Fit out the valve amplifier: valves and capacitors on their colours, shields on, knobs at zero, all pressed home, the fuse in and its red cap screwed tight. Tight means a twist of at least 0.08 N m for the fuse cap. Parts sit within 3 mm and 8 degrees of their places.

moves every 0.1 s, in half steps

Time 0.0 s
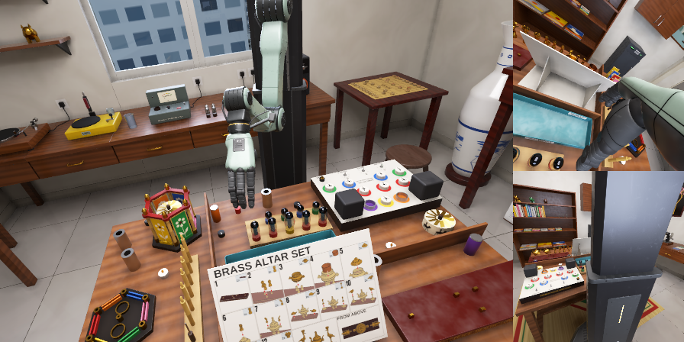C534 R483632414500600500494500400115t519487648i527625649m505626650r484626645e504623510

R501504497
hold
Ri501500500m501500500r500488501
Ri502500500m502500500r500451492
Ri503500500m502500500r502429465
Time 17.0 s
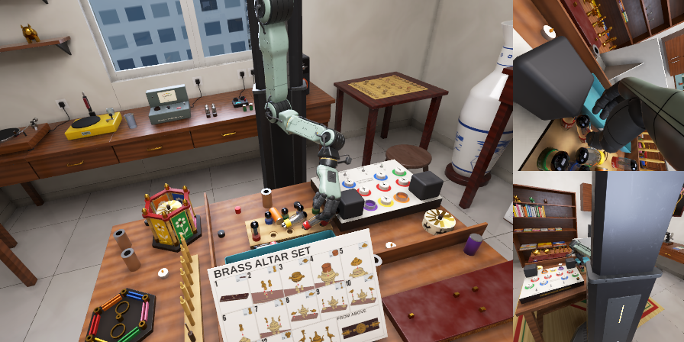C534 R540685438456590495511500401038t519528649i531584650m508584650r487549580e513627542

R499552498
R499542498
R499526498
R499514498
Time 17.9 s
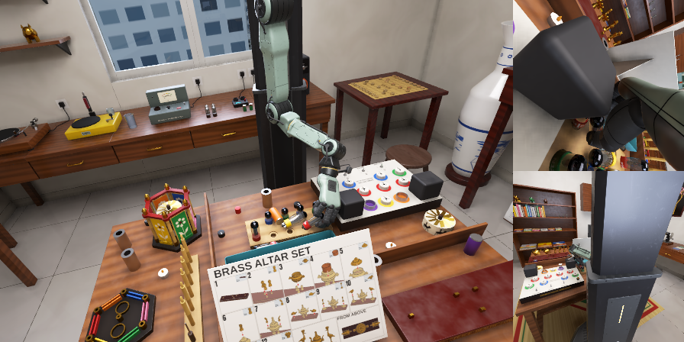C534 R540693438455589496510500400033t520530649i531581650m508582650r487549580e513627540

Rt500506500i500494500m500494500
Rt500500499i500494500m500500499
Rt500502499i500498499m500498499
Rt500509497i499496498m500495498r500500499
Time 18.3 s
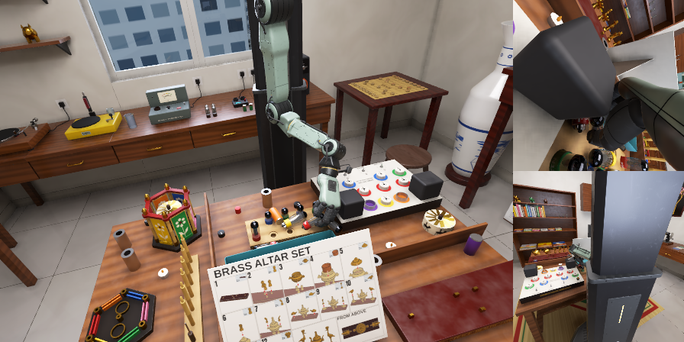C534 R540693438455589496510500400028t519531649i531576651m508580650r487549580e513627540

Rt501518496i499494498m500492498r500500496
R502500499t501516496m500493498
R502488499t501515497r500500496
R501472497r500500497
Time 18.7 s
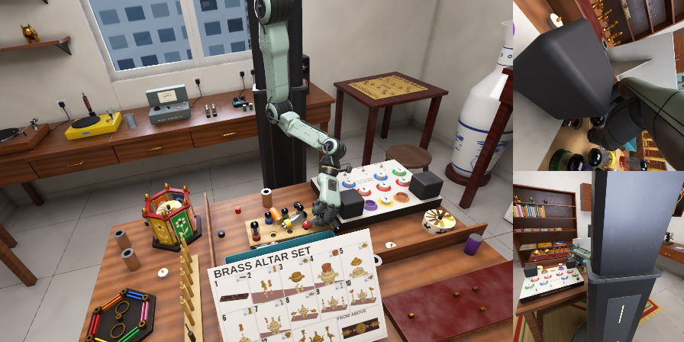C534 R540692438455589496510500400025t520534648i531576650m508579650r487549576e513627541

R498446496r500500497
R496424497501500497500r500500497
R494430497503500489500t501516496i498492498m499492497r500501497
R487450498506498481500t502518495m499491496r500501497
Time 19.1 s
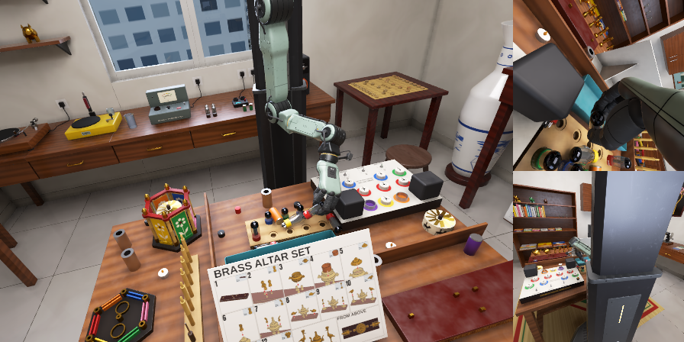C534 R540677438459591496510500401025t520534649i531576650m508579650r487549572e512627542

R482470496508496473500t502519494i498491497m499490496r500501497
R479482495510494468500r500501497
R478488493509494466500
R478492493507496467500r500501498
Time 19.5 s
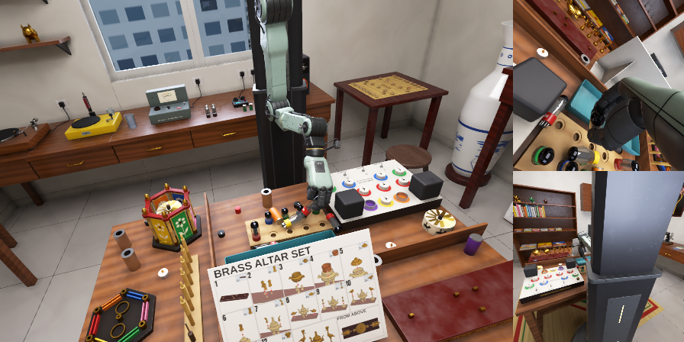C534 R536672438482598501515504401025t520534648i531576650m508578650r487550568e512627545

R479496495507496467500
R479500495506494465500
R478502493506494465500
R478504493506496465500
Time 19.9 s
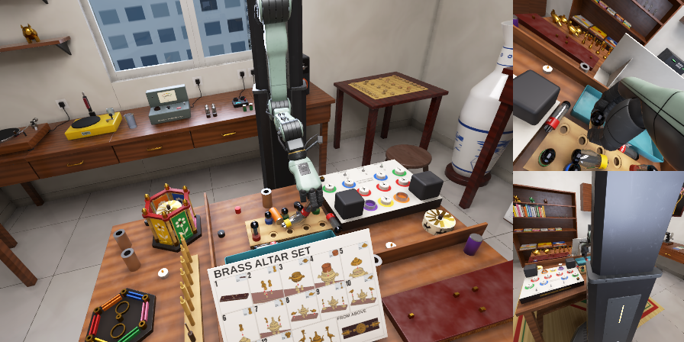C534 R533671437508599506521504402025t520534648i531576650m507578650r487551567e514627545

R479506495506496465500
R479508495506494465500
R478510493505494466500
R481516494504496469500
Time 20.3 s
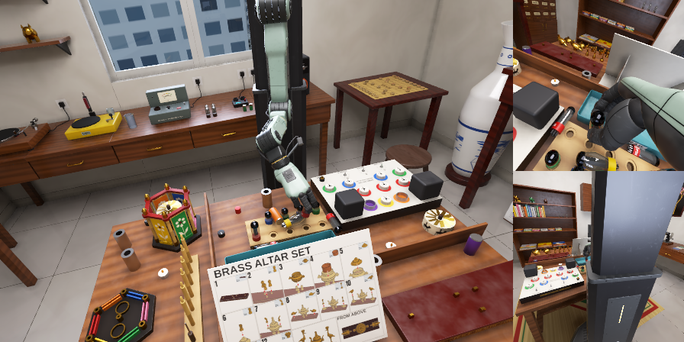C534 R529672437535593511526502403025t520534648i531576650m507578650r487551567e515627540

R484530495504498473500
R489546497503498480500
R495546498t500519495r500501500
R499538498
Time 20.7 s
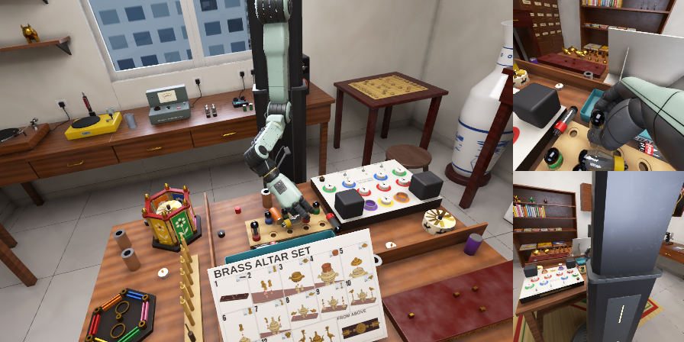C534 R527679437548587514528500404025t520534648i531576650m507578650r487551567e514627536

R501522497500500500500
hold
R499504498
hold
hold
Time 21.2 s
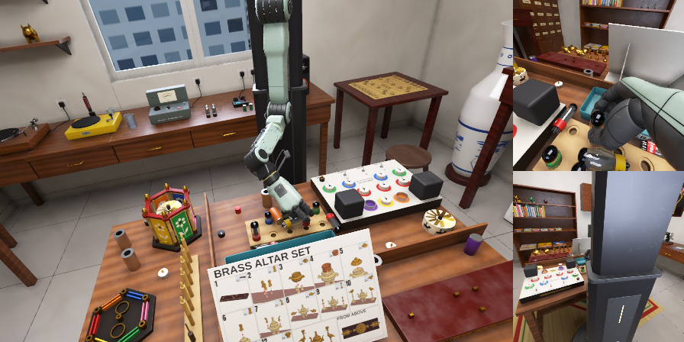C534 R527682437548587514528500404025t519534649i531576650m507579650r487552567e514627536

hold
R501504502496500497500
R503504505490500494500
R502512504
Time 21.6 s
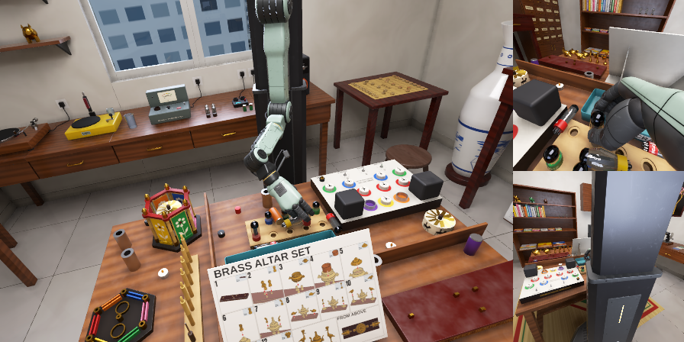C534 R528682437550586510528495404025t519534649i531576650m507579650r487552567e514627538

R500522500
R499524498
R498524496
R500520496
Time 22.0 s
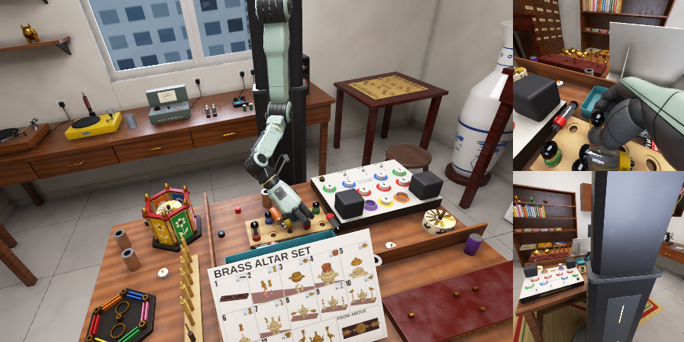C534 R528686437550586510528495404025t519534649i531576650m507579650r487552567e514627538

R501516497
R499510498
hold
hold
hold
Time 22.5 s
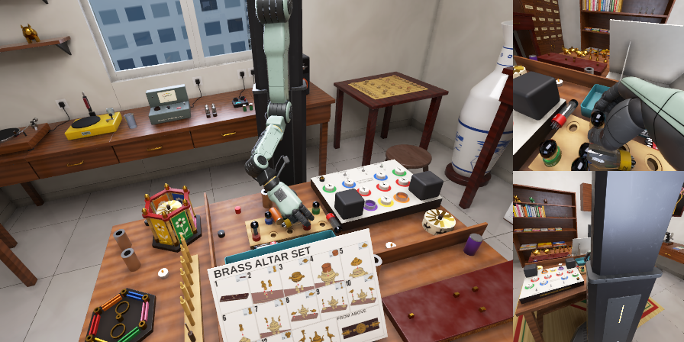C534 R528688437550586510528495404025t519534649i531576650m507579650r487552567e514627537

R502506499
R502510499
hold
hold
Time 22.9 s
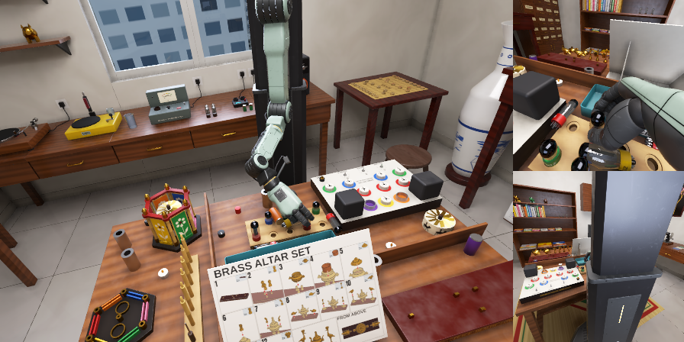C534 R528688437550586510527495404024t519534649i531576650m507578649r487552567e514627537

hold
Rt501510498i500496499m500495498
R502506499t499500500i500500501m500499500
R500504500t500499500i500501500m500501500
hold
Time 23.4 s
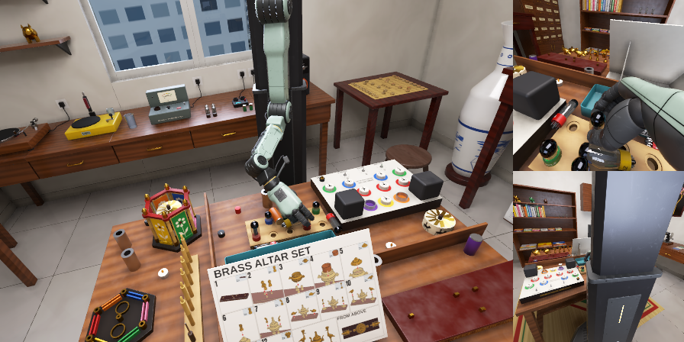C534 R528688438550586510527495404028t519532649i531577650m507580650r487552567e514627537

R501504497t500500499i500501500m500501500
R501498497t500499500i500502500m500501500
R501486497t500495500i500506500m500505500r500500501
R499470498t500493500i500508500m500508500r500498505
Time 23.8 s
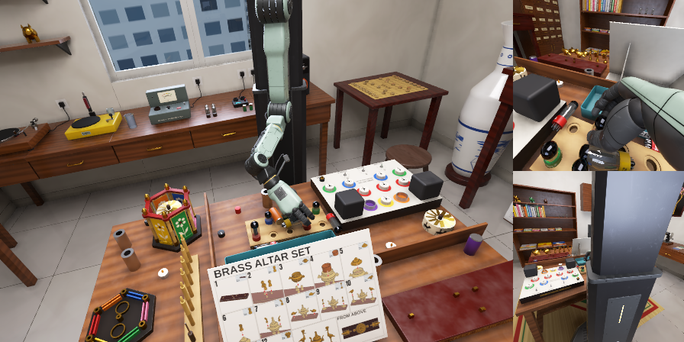C534 R528685437550586510527495404034t519529649i531581650m508583650r487552568e514627538

R501456497497496504500t500495500m500506500r500499506
R502452499493490508500t500498500m501502500r500499506
R504468498489482513500r500499506
R504488498486478516500r500499505
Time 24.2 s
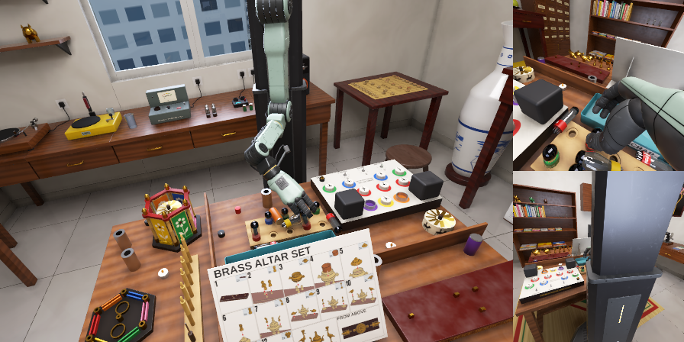C534 R528677437542590508537491408042t519526649i531586650m508587650r487550576e514627539

R505496497485474519500r500498505
R505498497486472521500
R504500498487474523500
R503500496487474523500
